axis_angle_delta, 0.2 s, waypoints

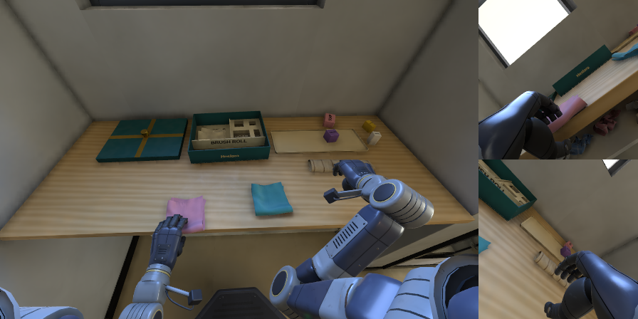R 417 -337 948, 24 -19 -95, 96 -7 26, 50, tips 15 14 125, 21 79 125, 4 80 125, -13 79 122, -27 82 109. L 337 163 838, 65 -5 -76, -76 6 -65, 39, tips 15 -19 125, 21 -73 125, 4 -73 125, -12 -73 122, -28 -75 109. Base. Camera 110 -4 1415, 67 -4 -74, -5 -100 0

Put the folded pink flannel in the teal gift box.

right position: 0.0 0.0 0.0; gripper: 5.0; thumb: 0.0 0.0 0.0; index: 0.0 0.0 0.0; middle: 0.0 0.0 0.0; ring: 0.0 0.0 0.0; little: 0.0 0.0 0.0
left position: -0.2 0.0 0.1; rotation: -0.12 0.99 -0.02 0.1; gripper: 3.1; thumb: 0.0 -0.5 0.0; index: 0.0 0.4 0.0; middle: 0.0 0.4 0.0; ring: 0.0 0.3 0.0; little: 0.0 0.4 0.0
base: 0.0 0.0 0.0
